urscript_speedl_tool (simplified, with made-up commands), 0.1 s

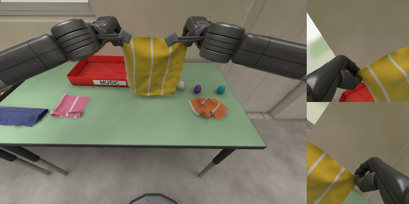R 121 192 483, -5 76 65, 1 -65 76, 0, tips 15 45 121, 21 56 125, 4 56 124, -13 53 122, -28 55 110. L -124 192 487, 15 76 63, -1 64 -77, 0, tips 15 -42 123, 20 -54 125, 4 -51 125, -13 -48 122, -28 -50 109. Base. Head 0 40. Camera 513, 0 74 68, 100 0 0

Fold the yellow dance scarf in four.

right: speedl(in_tool([0.000, 0.000, 0.000, 0.00, 0.00, 0.00]), a=5)
right: rq_move(255)
right: set_thumb([0.000, 0.000, 0.000])
right: set_index([0.000, 0.000, 0.000])
right: set_middle([0.000, 0.000, 0.000])
right: set_ring([0.000, 0.000, 0.000])
right: set_little([0.000, 0.000, 0.000])
left: speedl(in_tool([0.000, 0.000, 0.000, 0.00, 0.00, 0.00]), a=5)
left: rq_move(254)
left: set_thumb([0.000, 0.000, 0.000])
left: set_index([0.000, 0.000, 0.000])
left: set_middle([0.000, 0.000, 0.000])
left: set_ring([0.000, 0.000, 0.000])
left: set_little([0.000, 0.000, 0.000])
set_base([0.000, 0.000, 0.00])
set_head([0.00, 0.00])
